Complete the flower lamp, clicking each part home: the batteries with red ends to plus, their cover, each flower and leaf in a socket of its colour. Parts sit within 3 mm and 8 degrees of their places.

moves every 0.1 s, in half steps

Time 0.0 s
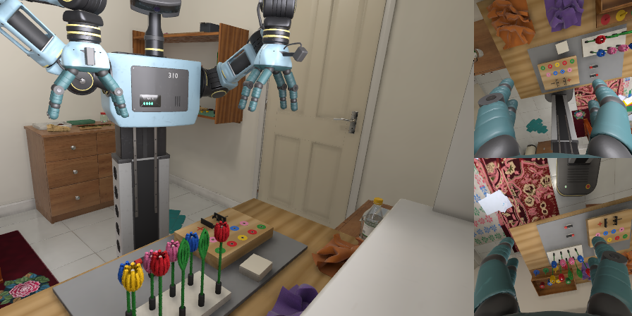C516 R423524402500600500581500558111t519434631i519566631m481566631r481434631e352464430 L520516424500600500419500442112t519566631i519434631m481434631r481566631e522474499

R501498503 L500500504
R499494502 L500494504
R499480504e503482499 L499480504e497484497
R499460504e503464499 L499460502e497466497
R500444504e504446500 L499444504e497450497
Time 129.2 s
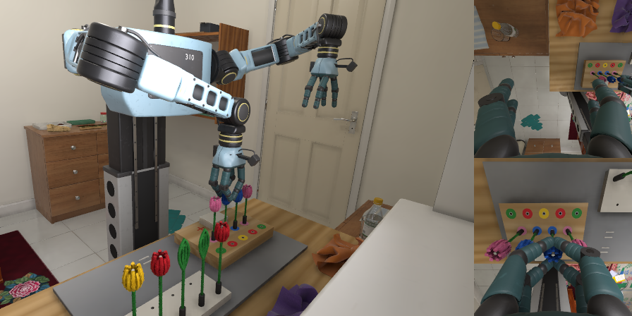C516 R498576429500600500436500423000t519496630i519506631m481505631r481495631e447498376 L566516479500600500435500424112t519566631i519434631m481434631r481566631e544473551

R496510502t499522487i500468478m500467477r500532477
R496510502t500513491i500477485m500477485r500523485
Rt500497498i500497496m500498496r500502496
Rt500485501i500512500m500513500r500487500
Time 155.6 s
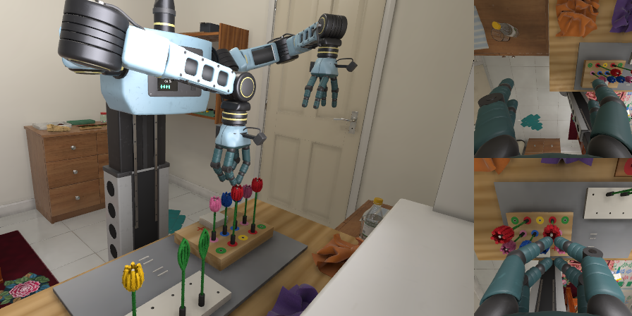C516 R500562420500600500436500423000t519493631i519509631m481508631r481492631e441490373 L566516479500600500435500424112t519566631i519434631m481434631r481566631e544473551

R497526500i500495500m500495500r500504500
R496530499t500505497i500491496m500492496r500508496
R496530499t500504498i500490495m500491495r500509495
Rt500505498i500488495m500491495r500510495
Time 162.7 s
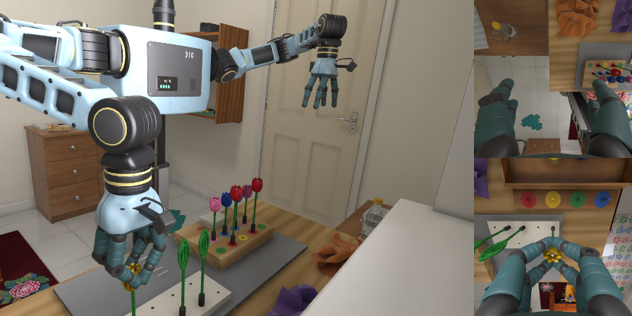C516 R466572341500600501436501423000t519495631i519505630m481505630r481495631e396495365 L566516479500600500435500424112t519566631i519434631m481434631r481566631e544473552

R500458503e498482499
R505438503
R521436505
R544452507
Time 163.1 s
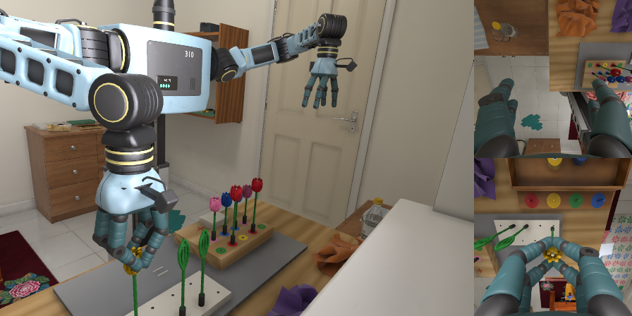C516 R467564341500600501436501423000t519495631i519505631m481505630r481495631e396492365 L566516479500600500435500424112t519566631i519434631m481434631r481566631e544472552

R575472518
R602488535
R616494554
R618498573
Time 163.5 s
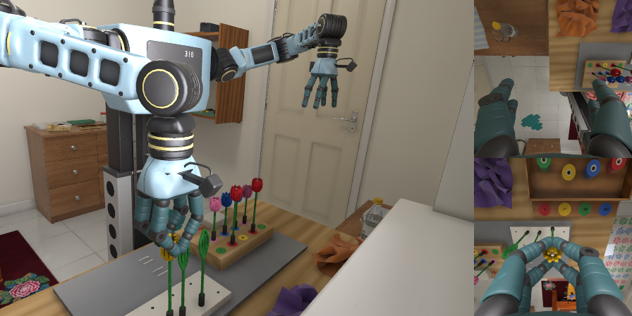C516 R481561346499600501436500423000t519495631i519505631m481505630r481495631e408491364 L566517479500600500435500424112t519566631i519434631m481434631r481566631e544472552

R612498588498500499500e601496510 Le500500497
R604498600
R595498608
R587498613
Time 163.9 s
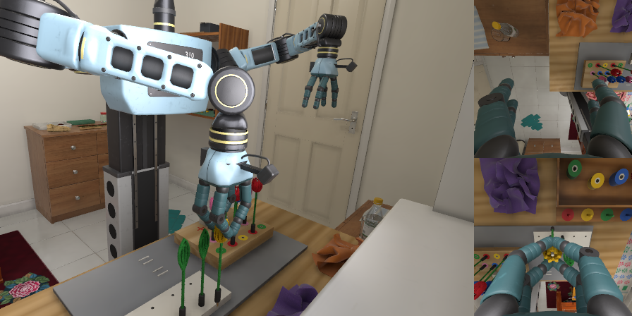C516 R499561361499600500436500423000t519495631i519505631m481505630r481495631e424491366 L566517479500600500435500424112t519566631i519434631m481434631r481566631e544472552

R578500618
R572500624
R564498628
R557498631
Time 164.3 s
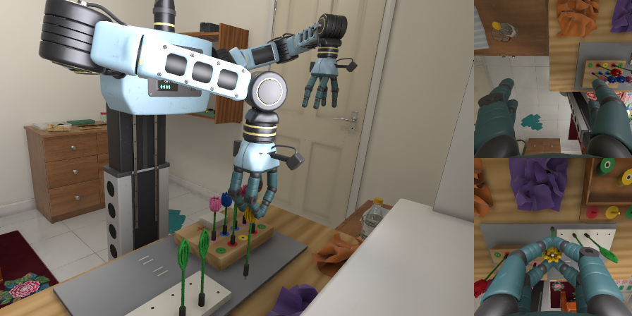C516 R512561381499600500436499423000t519495631i519505631m481505630r481495631e437491371 L566517479500600500435500424112t519566631i519434631m481434631r481566631e544472552

R547498635e573494542
R537498638e569494544
R522498640
R503498642
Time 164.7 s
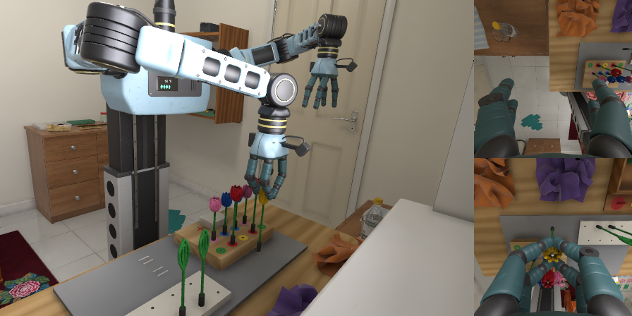C516 R519561403499600500436499423000t519495631i519505631m481505630r481495631e449490378 L566517479500600500435500424112t519566631i519434631m481434631r481566631e544472552

R480500630
R456500608
R446500577
R449498548
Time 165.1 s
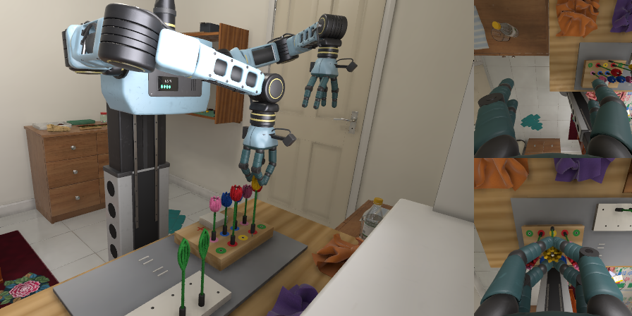C516 R515561422500600500436500423000t519495631i519505631m481505630r481495631e452489381 L566517479500600500435500424112t519566631i519434631m481434631r481566631e544472552

R462502522
R479512509
R489516502
hold
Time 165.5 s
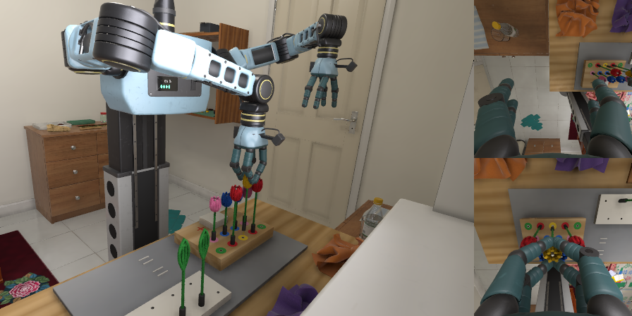C516 R511562425500600500436500423000t519495631i519505631m481505630r481495631e451490380 L566517479500600500435500424112t519566631i519434631m481434631r481566631e544472552

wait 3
R497500500
hold
hold
R497500498
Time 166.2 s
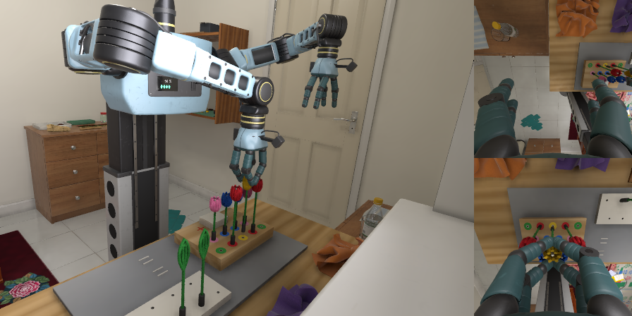C516 R511563425500600500436500423000t519495631i519505631m481505630r481495631e451490380 L566517479500600500435500424112t519566631i519434631m481434631r481566631e544472552

hold
hold
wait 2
R497500500
R498504499
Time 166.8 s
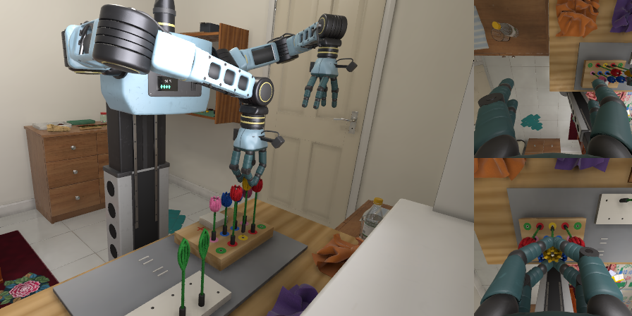C516 R510563425500600500436500423000t519495631i519505631m481505630r481495631e451490380 L566517479500600500435500424112t519566631i519434631m481434631r481566631e544472552

R498506499
R498508499
R498512499
R496514499
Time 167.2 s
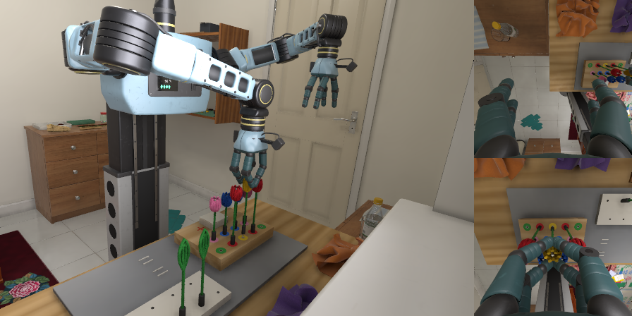C516 R511565425500600500436500423000t519495631i519505631m481505630r481495631e451491380 L566517479500600500435500424112t519566631i519434631m481434631r481566631e544472552

R496512499
hold
hold
hold
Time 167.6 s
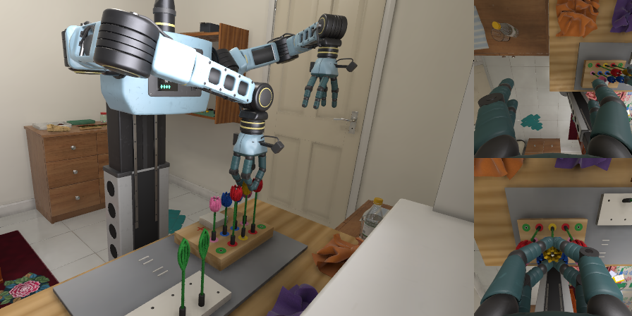C516 R511566425500600500436500423000t519495631i519505631m481505630r481495631e451492380 L566517479500600500435500424112t519566631i519434631m481434631r481566631e544472552

hold
R496504502t499522486i500468476m500468477r500532476
R495510504t499526482i500463469m500463470r500537469
Rt500517488i500472480m500473480r500527480
Rt500499497i500495495m500495495r500505495
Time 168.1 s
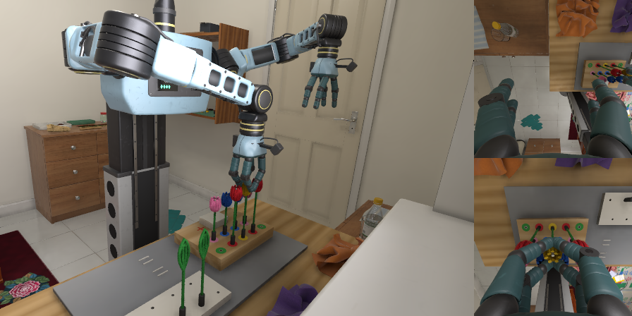C516 R510568425500600500436500423000t519495630i519504630m481505630r481495630e452492380 L566517479500600500435500424112t519566631i519434631m481434631r481566631e544472552

Rt500486501i500513500m500513500r500487500
Rt500486502i500516501m500515501r500485501
R497500500i500515502m500513502
Ri500511502m500510502
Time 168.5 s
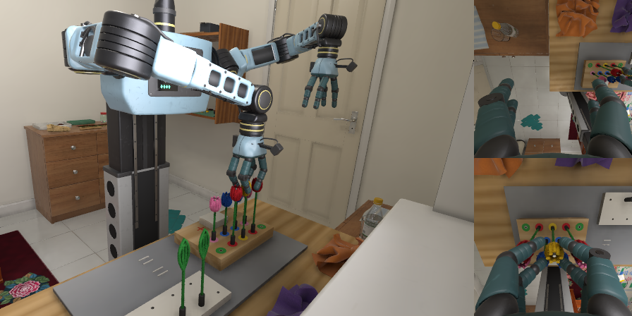C516 R510568425500600500436500423021t519481631i519518631m481518631r481482631e452492380 L566517479500600500435500424112t519566631i519434631m481434631r481566631e544472552

Ri500506501m500505501
R497498500i500501500m500502500
R497488500m500499500
R497476500m500499500
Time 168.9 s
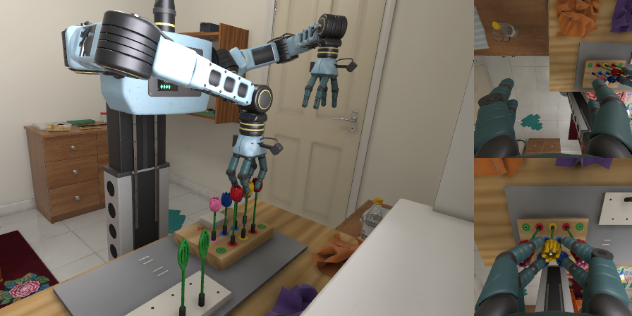C516 R510567426500600500436500423025t519480631i519521631m481521631r481480631e452492380 L566517479500600500435500424112t519566631i519434631m481434631r481566631e544472552

R497462500i500499500
R496456499t500506500i500495500m500495500r500505500
R489464505
R485478511t500506500i500495500m500495500
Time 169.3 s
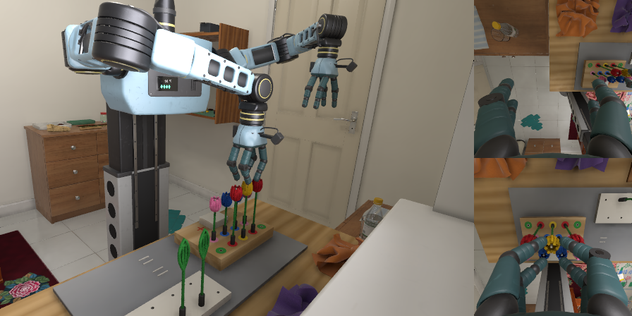C516 R510561426500600500436500423016t519485631i519517631m481517631r481484631e451489379 L566517479500600500435500424112t519566631i519434631m481434631r481566631e544472552

R480492515t500506500i500495500m500495500r500505500
R480498515t500506500i500495500m500495500r500505500
R482502512t500506500i500495500m500495500
R487504508t500506500i500495500m500495500r500505500
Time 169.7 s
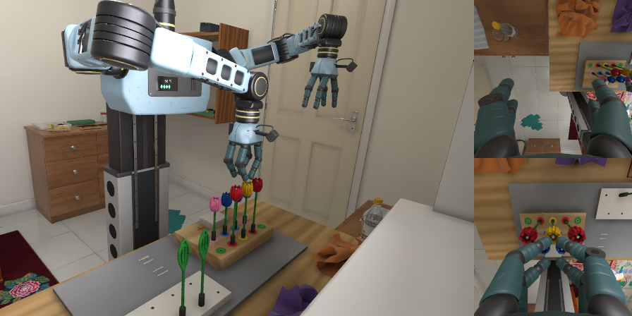C516 R507561428500600500436500423003t519492631i519512631m481511631r481488631e450489379 L566517479500600500435500424112t519566631i519434631m481434631r481566631e544472552

R492512504t500505500i500495500m500495500r500505500
R494520501i500495500m500495500r500505500
R497526500i500495500m500495500r500505500
R496530499t500504498i500494497m500494497r500505498
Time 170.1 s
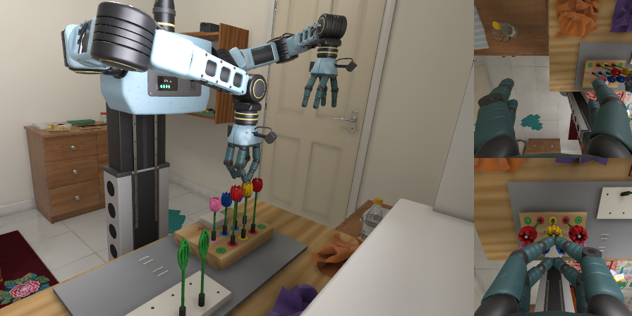C516 R507562429501600500436500423000t519495631i519509631m481507632r481493631e451489379 L566516479500600500435500424112t519566631i519434631m481434631r481566631e544472552

R496532499t500517491i500475486m500476486r500523486
Rt500527481i500461470m500462469r500538469
Rt500531476i500456460m500458459r500542459
Ri500457461r500541460
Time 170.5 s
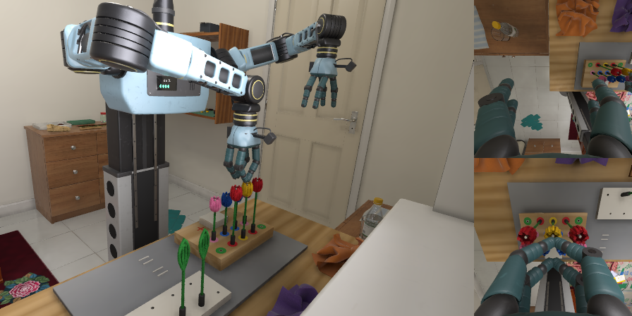C516 R507563429502600499436500423000t519498629i519506629m481504630r481495630e451490379 L565517479500600500435500424112t519566631i519434631m481434631r481566631e544472551

Rm500459460
hold
R497518498t500526481i500461467m500462466r500538466
R497502498t500510492i500479486m500480485r500520485
R495486489t500488501i500505500m500507499r500494499
R490470476t500481502i500516502m500517501r500483501
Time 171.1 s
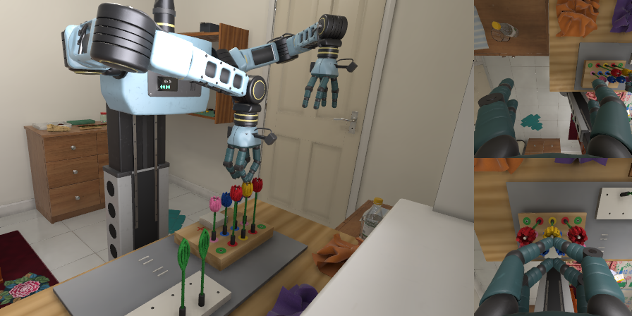C516 R507562428500600500436500423000t519492629i519507628m481507629r481493629e451490379 L566517479500600500435500424112t519566631i519434631m481434631r481566631e544472551

R478462451
R465470421
R453486393m500506501
R448500376e408496453
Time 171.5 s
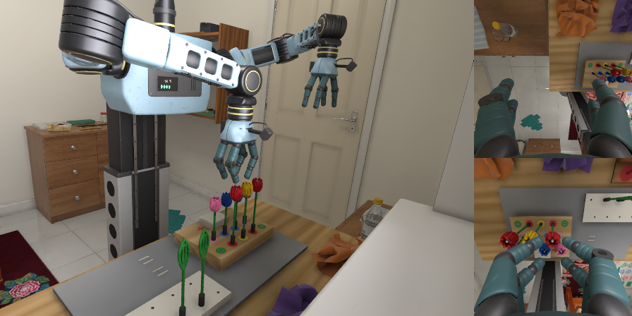C516 R502558415500600500436500423027t519478631i519521631m481521631r481479631e441488373 L566516479500600500435500424112t519566631i519434631m481434631r481566631e544472552

R448506366e401494457
R447508363
R444508363
R443506365497500500500
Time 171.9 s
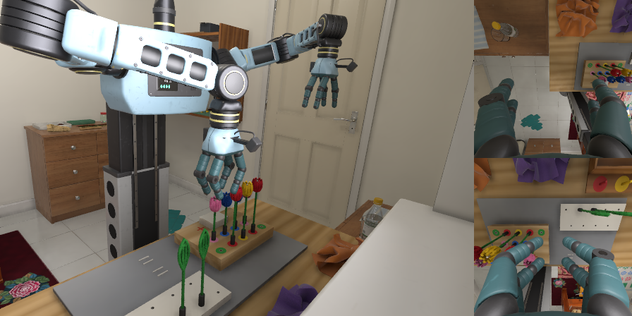C516 R493559392500600501436501423027t519478631i519522631m481522631r481478631e425487367 L566517479500600500435500424112t519566631i519434631m481434631r481566631e544472552

R446504372
R453502386
R463506410
R475512441
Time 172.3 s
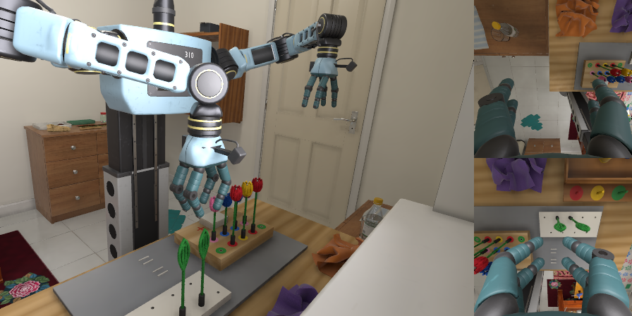C516 R486560374500600500436500423027t519478631i519522631m481522631r481478631e412489365 L566516479500600500435500424112t519566631i519434631m481434631r481566631e544472552

R486514468
hold
hold
hold
hold
